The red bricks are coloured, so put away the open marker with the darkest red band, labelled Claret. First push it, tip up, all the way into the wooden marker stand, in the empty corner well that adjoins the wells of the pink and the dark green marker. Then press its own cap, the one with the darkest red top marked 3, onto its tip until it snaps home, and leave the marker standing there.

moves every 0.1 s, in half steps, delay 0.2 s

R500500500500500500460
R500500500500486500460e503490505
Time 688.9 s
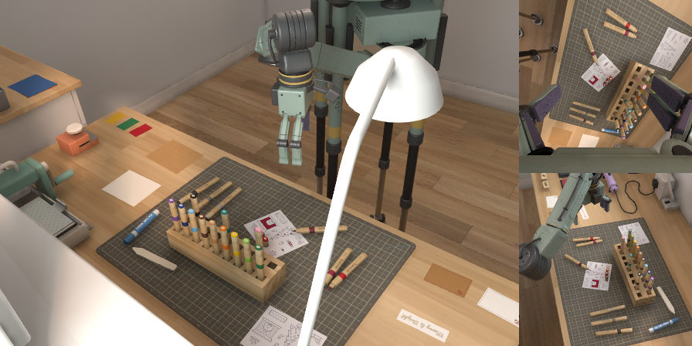C539 R511651451502600496471496404120e504632533

R500500500498466501460e505484509
R500500500499440503460e504490507
R500500500497414504460e503488505
R500500500497398504460
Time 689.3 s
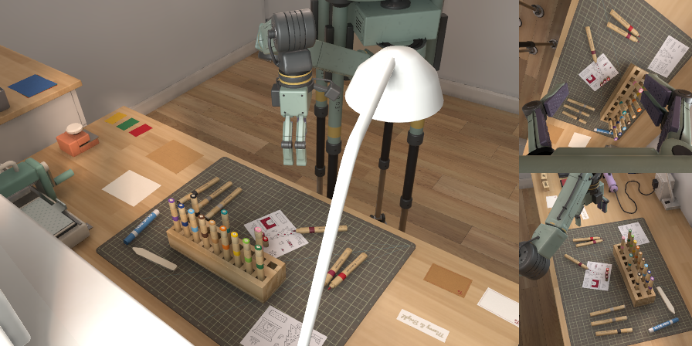C539 R511651451502600495486496401101e505631534

R500500500497394504460e500500500
R500500500497392504460e502498499
R500498500498394505500e501500497
R500498500497392504500e501498502
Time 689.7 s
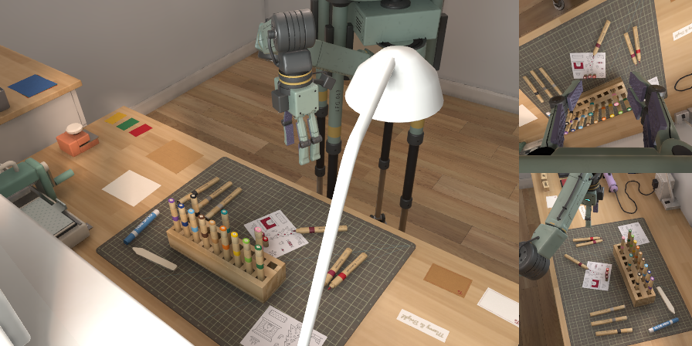C539 R511651451502600496554495416064e505630534

R500502500497392504500e501498502
R500502500498392505500e500504500
R500500500497394506500e499500503
R500500500497400504500e499500498
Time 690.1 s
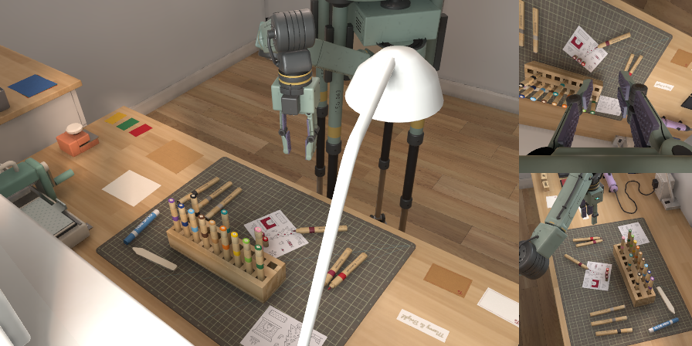C539 R511651451502600496597497476038e505630534

R500500500499414503500e499502498
R504516503499432503500e499500510
R508540510499454503500e492506523
R511558516500464500500e484526525
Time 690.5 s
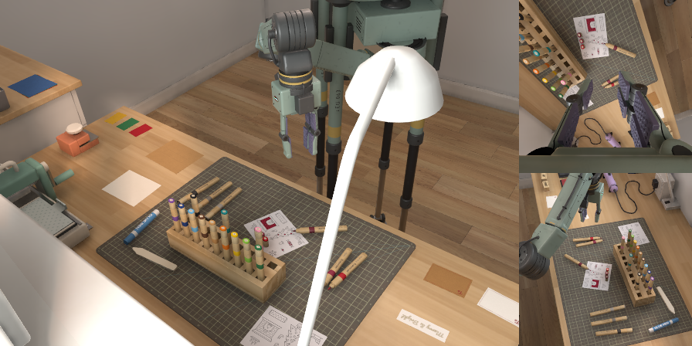C539 R512651451502600496591500541038e505630534

R512566514500464500500e483532523
R512570514501462502500e490518526
R512568514501464502500e491514525
R511568515503464501500e487528518
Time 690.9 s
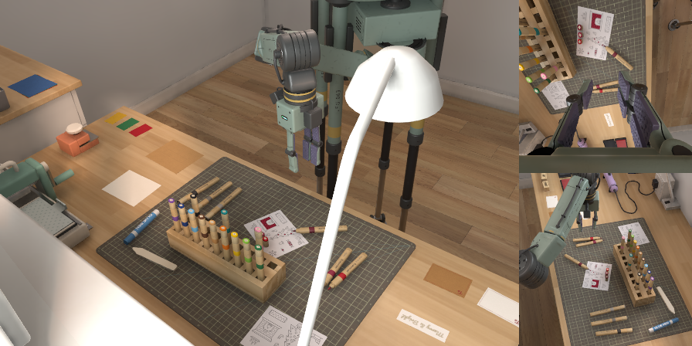C539 R514663453502600496577501564038e503634539

R509568511502464499500e484540513
R509570511501462502500e486542512
R509568511501464502500e492522518
R508570510501462502500e495512516
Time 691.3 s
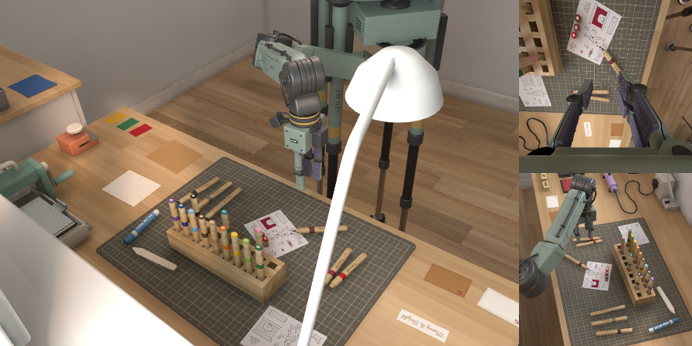C539 R516679457502600498554501584038e500641543

R507570508501462502500e493518513
R507570508500464500500e491532509
R506570506500464500500
R502566503501466502500
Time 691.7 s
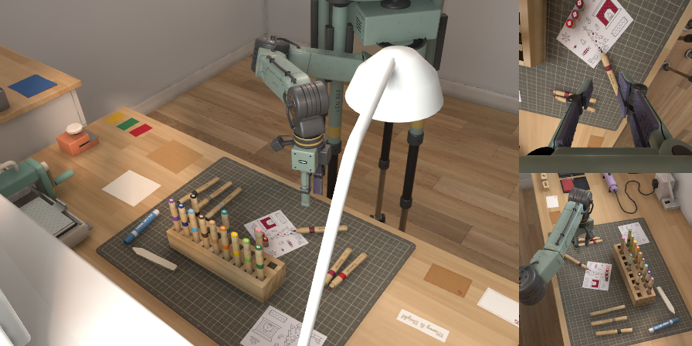C539 R518691458500600499533501594038e499644546

R502560503501468502500
R501552502501474502500
R501542502500484500500
R500528500500492500500e499510498
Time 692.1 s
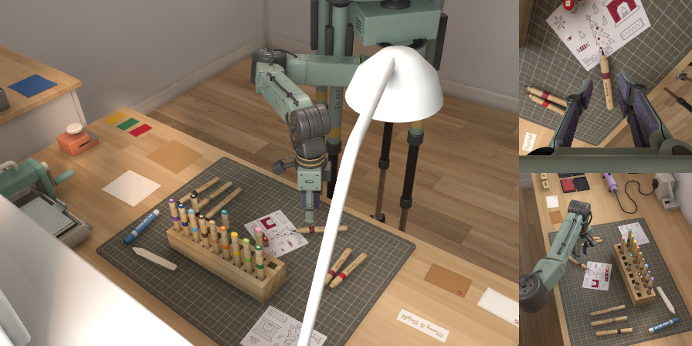C539 R518705459500600500510500599038e497652546

R500512500
hold
hold
R502516499
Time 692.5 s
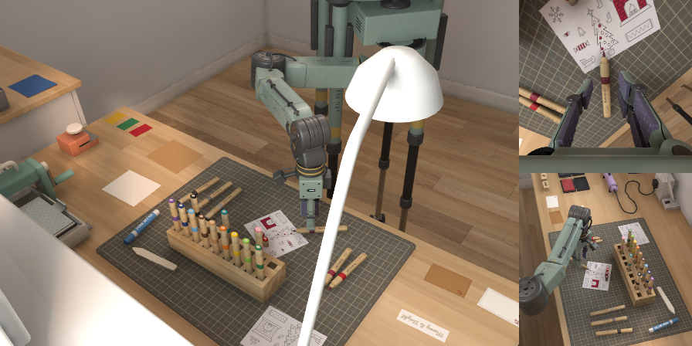C539 R518709459500600500505500600038e497655546

R502532499
R502538499
R501532502
R501524502
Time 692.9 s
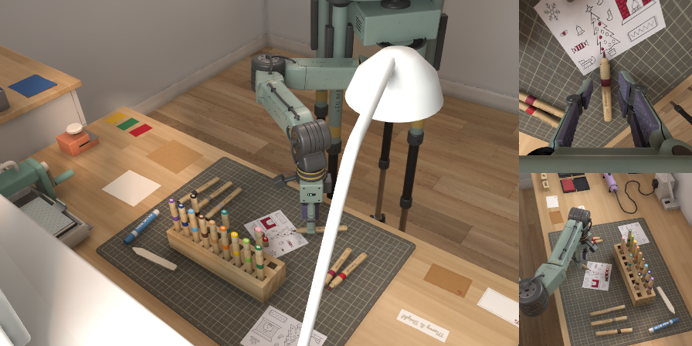C539 R518713459500600500505500600038e496657546

R500516500
hold
hold
R500500500
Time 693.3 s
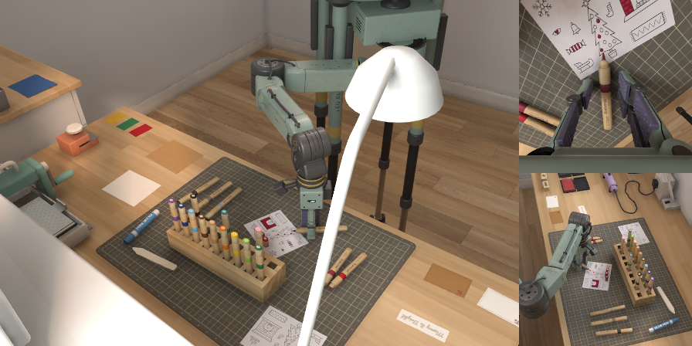C539 R519718459500600500505500600038e496660547

R500500500500500500462
hold
hold
hold
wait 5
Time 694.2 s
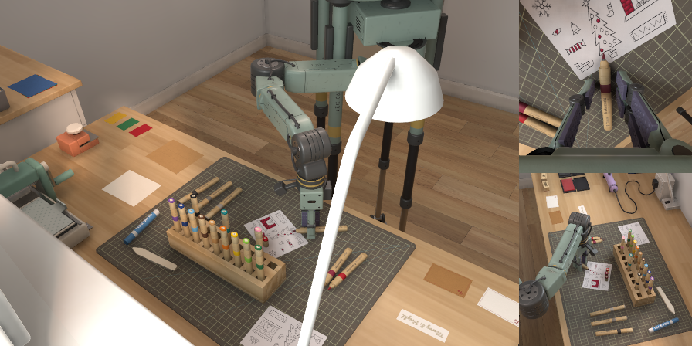C539 R519718459500600500505500600029e496660546

hold
hold
hold
hold
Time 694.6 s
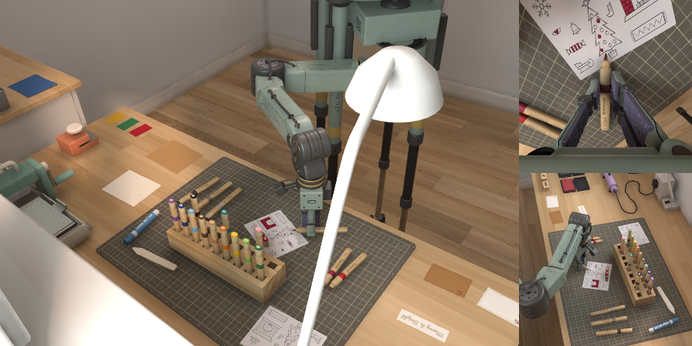C539 R519718459500600500505500600015e496660546

hold
R499496498499498503500
R498490497497496506500
R497478490493492513500e503472501
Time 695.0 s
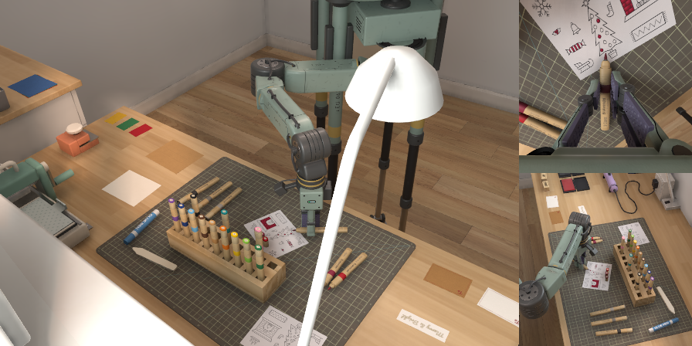C539 R519718459500600500505500600015e496660546

R494468485488488520500e504464503
R492458482485486527500
R491452480483484530500
R492450477482482533500
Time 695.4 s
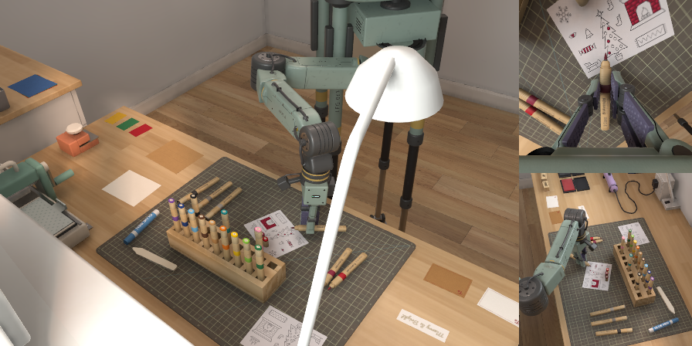C539 R518713457489599494498506600015e497655546

R492452477484482532500
R491452475482484533500
R489454476481484531500
R488456475482484533500e507466508
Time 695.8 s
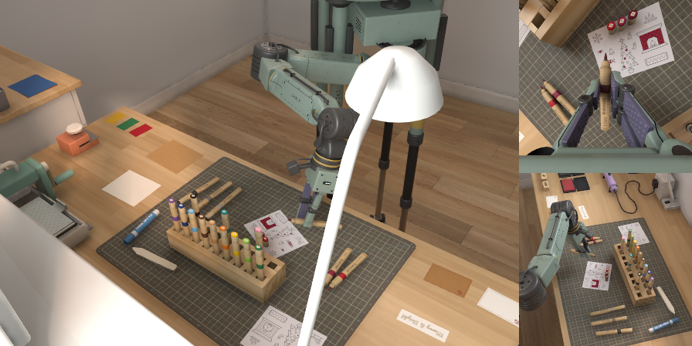C539 R516703452469593480483516597015e498648547

R486458476484484532500
R484462472485484534500
R484466472485484534500
R483470470483484535500
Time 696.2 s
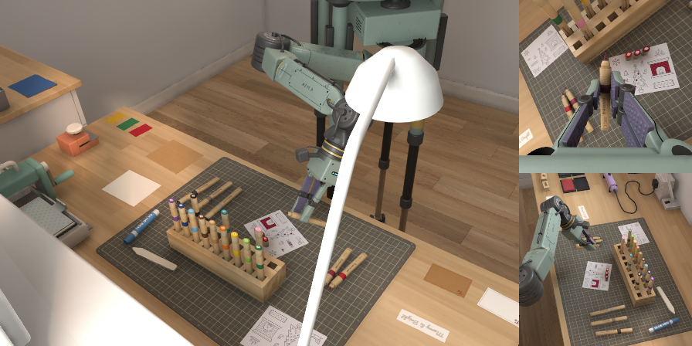C539 R514694447452580464468522592015e499642548

R483472470484484532500
R480472468485484534500
R480472468485484534500
R480476468483484535500
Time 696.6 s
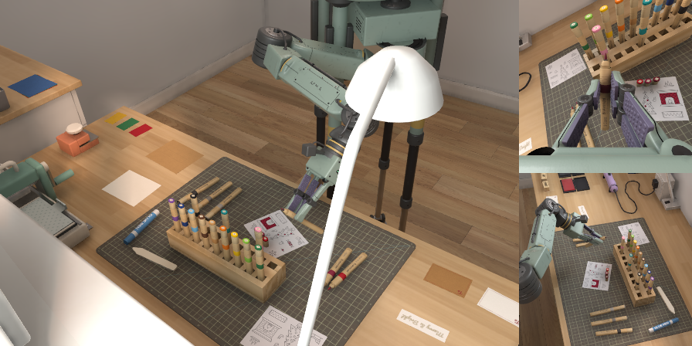C539 R510688441440562450453522585015e500639548

R480476468483484535500
R480476468485484534500
R478476469485484534500
R476480470485484534500
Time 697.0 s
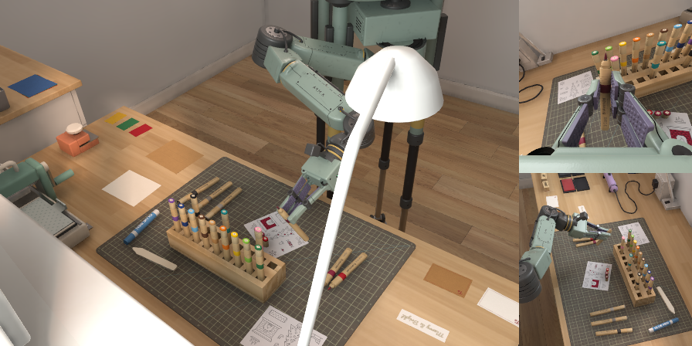C539 R506683434433540437439518577015e500638548

R475484471485484534500e499508498
R475488471485486534500e496512497
R476492474486486533500e495520498
R478498480490488526500
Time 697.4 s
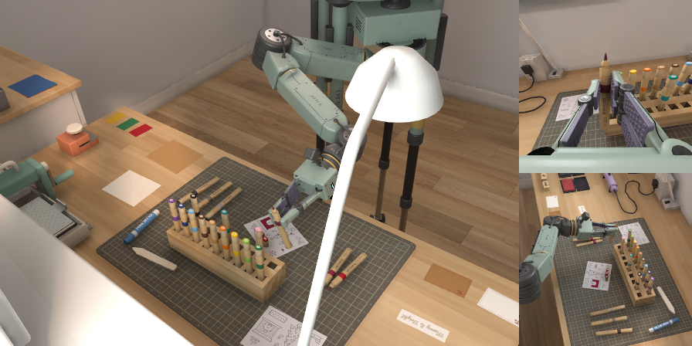C539 R501679428434517427427509568015e500640548

R481500486493492520500
R489502492495496512500
R496502497
hold
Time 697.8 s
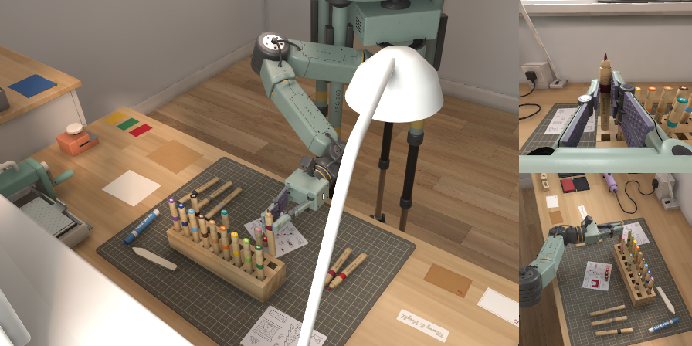C539 R496678424438501422422501562015e499643548

hold
hold
R500512500500498500500
R503526501
R501532502
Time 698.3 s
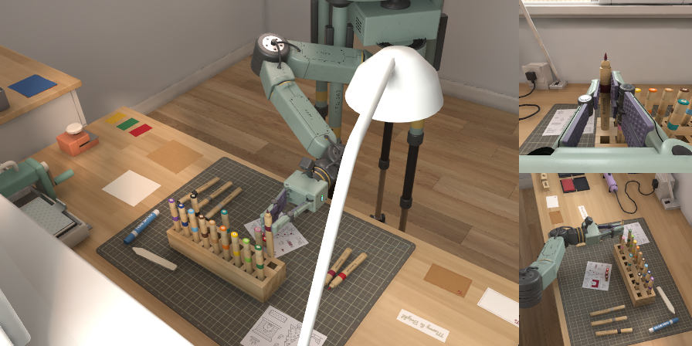C539 R496679424438500422422500562015e498644548

R502530499502500499500
R500528500
R500530500
R500534500
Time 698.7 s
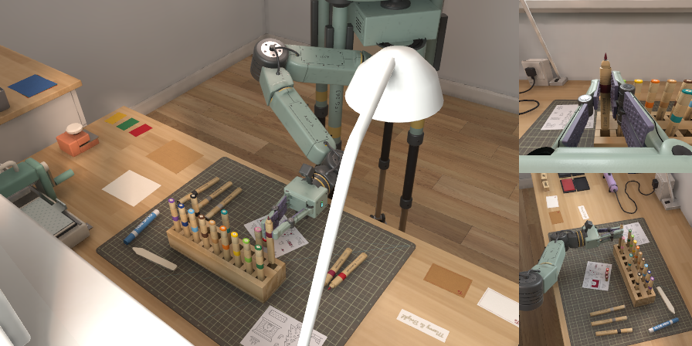C539 R496684424439500421421500561015e498648547

R502536499
R502538499
R500538500
R498534501
